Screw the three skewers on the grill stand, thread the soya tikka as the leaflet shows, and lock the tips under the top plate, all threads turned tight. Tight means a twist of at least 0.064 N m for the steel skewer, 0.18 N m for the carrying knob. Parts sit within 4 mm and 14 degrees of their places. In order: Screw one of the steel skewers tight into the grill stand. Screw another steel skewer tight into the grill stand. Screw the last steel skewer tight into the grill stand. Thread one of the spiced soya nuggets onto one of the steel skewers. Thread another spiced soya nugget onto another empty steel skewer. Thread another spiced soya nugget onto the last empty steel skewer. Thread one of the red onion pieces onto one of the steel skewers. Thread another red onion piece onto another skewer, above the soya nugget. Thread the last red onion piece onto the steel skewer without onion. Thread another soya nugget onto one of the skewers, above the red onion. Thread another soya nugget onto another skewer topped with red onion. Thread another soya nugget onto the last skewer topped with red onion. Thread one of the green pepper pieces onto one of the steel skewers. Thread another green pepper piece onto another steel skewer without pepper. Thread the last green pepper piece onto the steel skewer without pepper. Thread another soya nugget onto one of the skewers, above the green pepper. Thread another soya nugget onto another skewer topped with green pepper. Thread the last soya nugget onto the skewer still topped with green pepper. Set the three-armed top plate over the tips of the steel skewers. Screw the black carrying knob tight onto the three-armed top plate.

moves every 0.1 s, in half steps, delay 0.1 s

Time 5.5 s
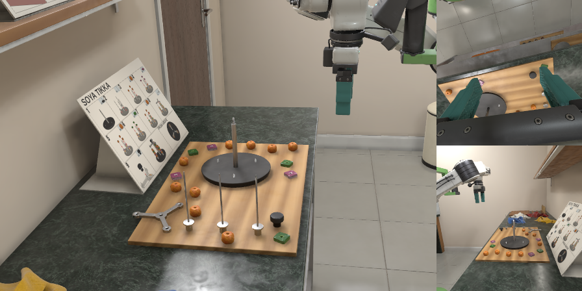C524 R563599516500600500473500404094e561554597

hold
B502500501
B507500502
B514501503
B521501505
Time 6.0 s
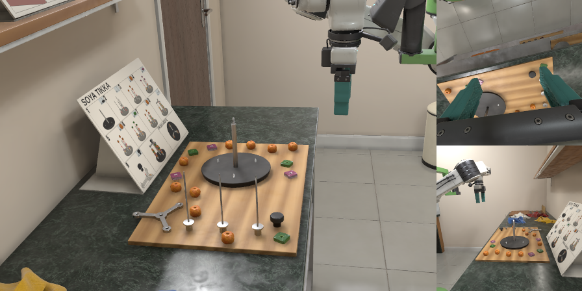C524 R562599515500600500473500404094e559554597

B527502507
B531502509
B534502509
B536502509
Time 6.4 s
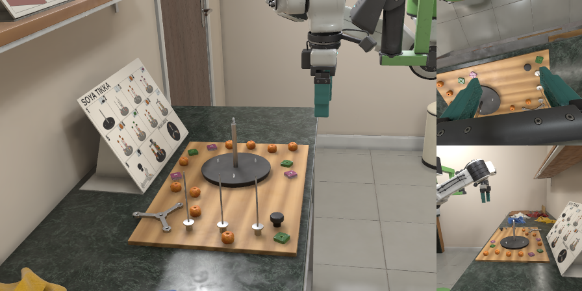C524 R548599514500600500476500403094e543554595

R500500500 B536502510
B535502510
B532502508
B529502507
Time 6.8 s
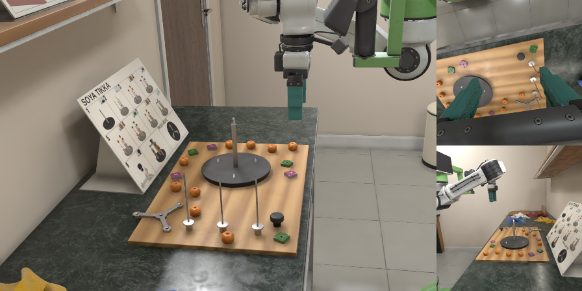C524 R534599512500600500479500402094e527554594

B524501506
B517501505
B510501503
hold
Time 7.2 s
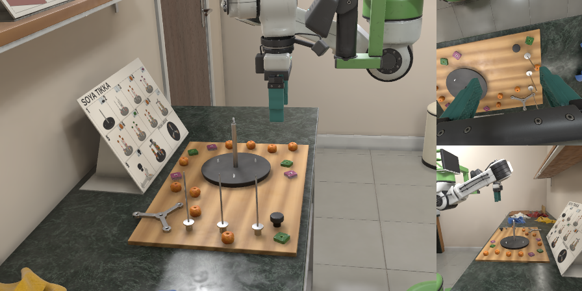C524 R527599511500600500480500402094e519555592

hold
hold
hold
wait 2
R500494500
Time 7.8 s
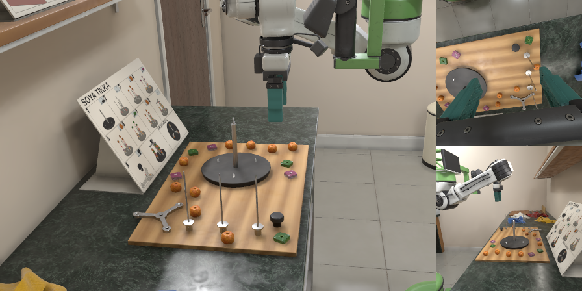C524 R527599511500600500480500402094e519554592

R500482500e500482500
R500466500e500466500
R502454500e500456500
R502448500e502454500
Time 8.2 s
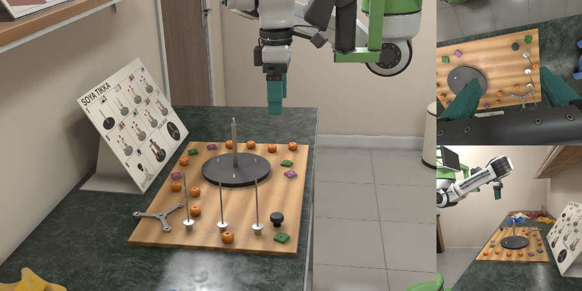C524 R527593511500600500480500402094e519548592

R500452500e502456500
R500458500e500460500
R500462500e500460500
R500462500e500460500
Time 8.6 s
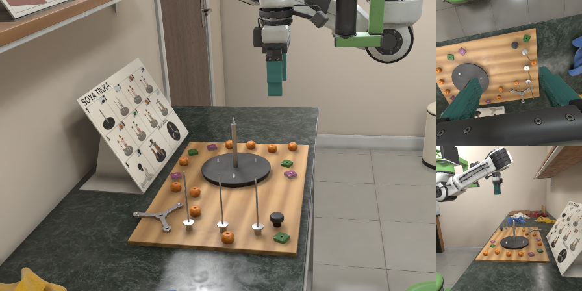C524 R527583511500600500480500402094e519539592

R500460500e500460500
R500458500e500460500
R502460500e500462500
R500468500e498466500
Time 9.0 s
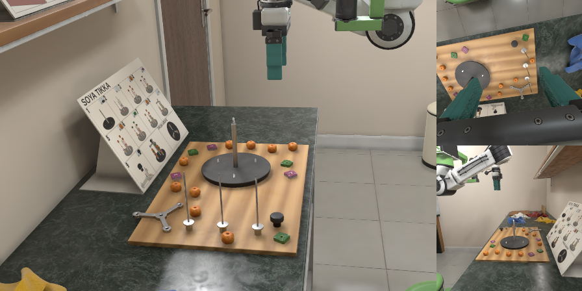C524 R527576511500600500480500402094e519533592

R500480500e496472501
hold
hold
hold
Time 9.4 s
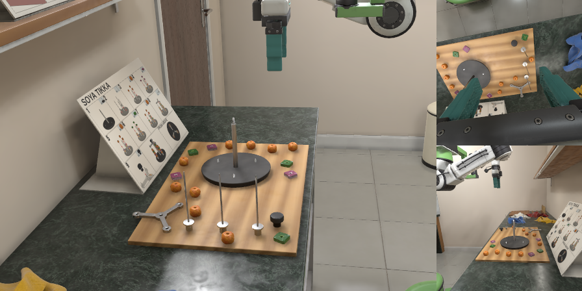C524 R527573511500600500480500402094e518528592

hold
hold
E499500
E485502
E461504
